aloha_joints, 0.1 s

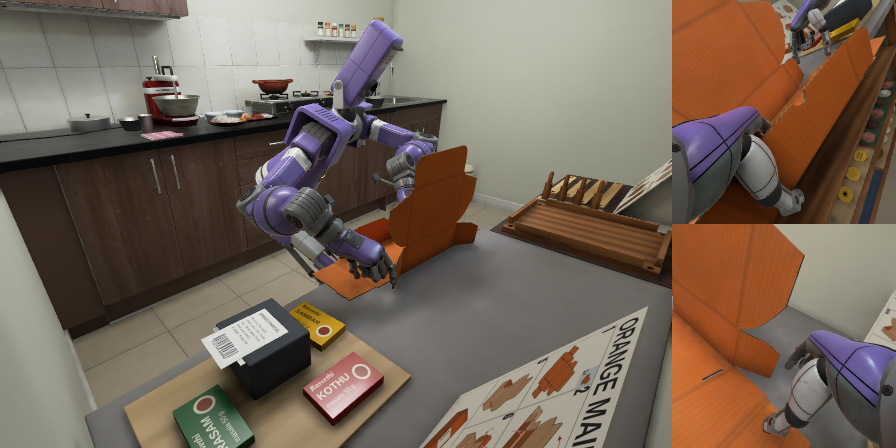R joints 12 60 55 86 90 -72 -17, 420 -581 800, 19 26 -95, 98 -13 16, 49, tips 15 3 125, 15 91 125, 6 43 75, -10 40 66. L joints 116 -7 -91 93 44 -58 52, 436 -285 768, 9 -14 -99, -52 84 -17, 47, tips 15 -6 122, 13 -91 125, 6 -44 73, -10 -41 65. Torso joints 235. Base. Camera 585 -1213 1238, -34 84 -43, 93 37 0
[2.029, -0.122, -1.583, 1.624, 0.770, -1.018, 0.902, 0.48, 0.015, -0.006, 0.122, 0.013, -0.091, 0.125, 0.006, -0.044, 0.073, -0.010, -0.041, 0.065, 0.201, 1.051, 0.961, 1.500, 1.577, -1.263, -0.304, 0.51, 0.015, 0.003, 0.125, 0.015, 0.091, 0.125, 0.006, 0.043, 0.075, -0.010, 0.040, 0.066, 0.235, 0.000, 0.000, 0.000]

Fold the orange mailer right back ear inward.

[2.027, -0.142, -1.596, 1.579, 0.815, -1.022, 0.871, 0.48, 0.015, -0.006, 0.123, 0.015, -0.091, 0.126, 0.006, -0.044, 0.074, -0.010, -0.041, 0.065, 0.243, 1.071, 0.874, 1.495, 1.602, -1.218, -0.286, 0.51, 0.015, 0.003, 0.125, 0.015, 0.091, 0.125, 0.006, 0.043, 0.075, -0.010, 0.041, 0.066, 0.235, 0.000, 0.000, 0.000]
